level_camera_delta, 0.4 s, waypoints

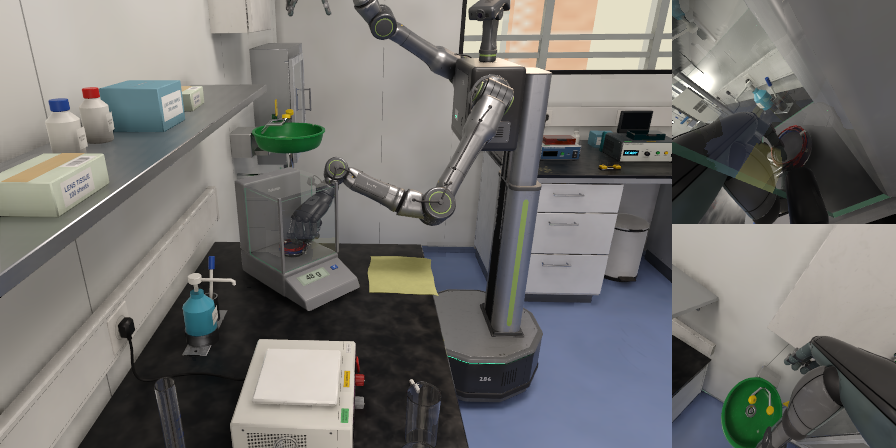R -95 -6 1963, 0 100 0, -100 0 6, 114, tips 18 -13 147, 25 124 148, 5 125 149, -15 125 145, -33 123 122. L -102 655 1405, -3 99 -12, 67 11 74, 10, tips 23 -34 128, 24 -71 130, 8 -53 75, -12 -51 67, -26 -50 61. Camera 761, 0 39 92, 100 1 0

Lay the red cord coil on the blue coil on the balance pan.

R500500500500500500500 L500495501500500500498t498497500i498497500m500500509r500502505l500502505
